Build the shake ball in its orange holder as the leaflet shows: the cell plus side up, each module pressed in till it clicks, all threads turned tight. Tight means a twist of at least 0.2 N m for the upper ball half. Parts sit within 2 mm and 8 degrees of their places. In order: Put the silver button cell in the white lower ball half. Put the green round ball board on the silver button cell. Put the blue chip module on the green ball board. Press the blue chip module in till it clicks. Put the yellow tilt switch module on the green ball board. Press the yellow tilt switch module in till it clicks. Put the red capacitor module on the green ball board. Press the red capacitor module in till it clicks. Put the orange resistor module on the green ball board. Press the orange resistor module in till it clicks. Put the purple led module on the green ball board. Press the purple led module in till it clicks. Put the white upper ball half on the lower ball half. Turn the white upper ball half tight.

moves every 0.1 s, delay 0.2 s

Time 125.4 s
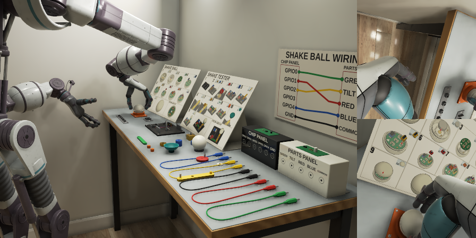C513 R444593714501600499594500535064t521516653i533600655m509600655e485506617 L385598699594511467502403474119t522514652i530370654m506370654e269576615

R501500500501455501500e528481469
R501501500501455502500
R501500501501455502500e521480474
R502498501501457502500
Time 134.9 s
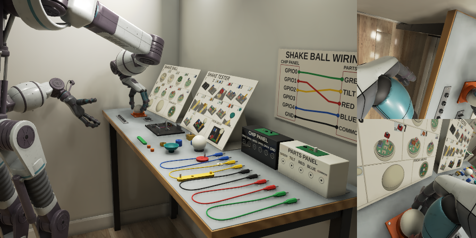C513 R444594714500600500581500442052t517521653i534594655m509592654e468513631 L385598699594511467502403474119t522514652i530370654m506370654e269576615

R500471499t502492500i500508500m500509500e507483501
R500465499t502490501i499510500m500511500e510471504
R500462500t502491501i499509500m500510500e511465507
R500468500e509467507
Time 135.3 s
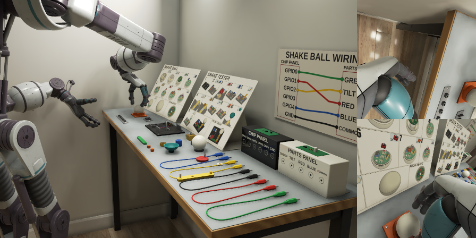C513 R444582714500600501581501442068t520513653i534602655m509602654e472505632 L386598699594511467502404474119t522514652i530370654m506370654e269576615

R500477500t501498500e506476505
R500484501e503484503
R500494499
hold
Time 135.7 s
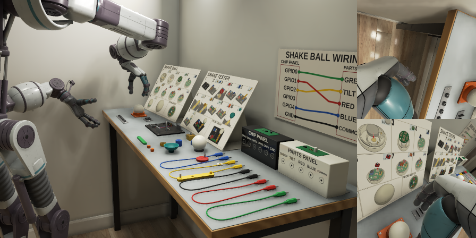C513 R444571714500600501581501441079t521508654i533608655m509608654e475494634 L386598699594511467502403474119t522514652i530370654m506370654e269576615

hold
hold
hold
hold
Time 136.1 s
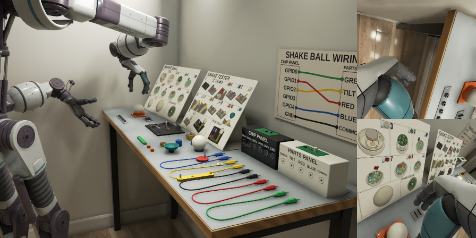C513 R444570714500600500581500441079t521508653i533608655m509608654e475494634 L386598699594511467502403474119t522514652i530370654m506370654e269576615

hold
hold
hold
hold
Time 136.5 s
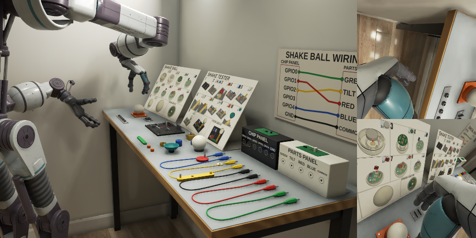C513 R444570714500600500581500441079t521508653i533608655m509608654e475494634 L385598699594511467502403474119t522514652i530370654m506370654e269576615

hold
hold
hold
hold
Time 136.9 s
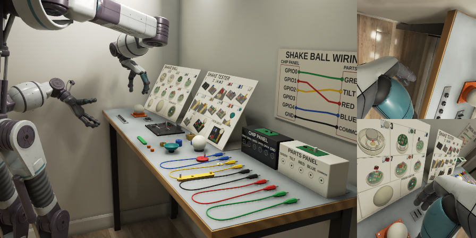C513 R444570714500600500581500441079t521508653i533608655m509608654e475494634 L386598699594511467502403474119t522514652i530370654m506370654e269576615

done
